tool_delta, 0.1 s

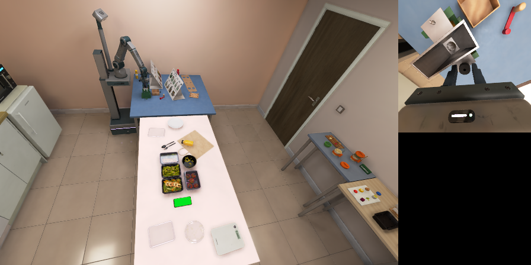R -550 1240 1948, 0 100 0, 96 0 -29, 34. Base. Camera 1430, 9 72 69, 99 -13 0

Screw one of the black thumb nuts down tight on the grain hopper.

R500500500500500501486 B500500500
